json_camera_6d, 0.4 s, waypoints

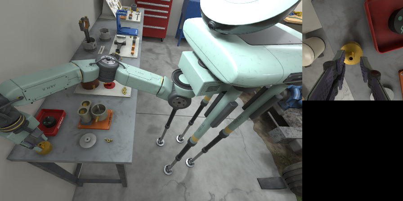R -435 161 523, -11 63 77, 31 -71 63, 28. Base. Camera 1500, 11 -63 -77
{"arm": {"position": [-0.435, 0.161, 0.523], "rotation": [-0.943, -0.311, 0.115, 0.312, -0.711, 0.631], "gripper": 0.028}, "base": [0.000, 0.000, 0.000]}

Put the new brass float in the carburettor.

{"arm": {"position": [-0.440, 0.172, 0.535], "rotation": [-0.943, -0.311, 0.115, 0.312, -0.711, 0.631], "gripper": 0.009}, "base": [0.000, 0.000, 0.000]}
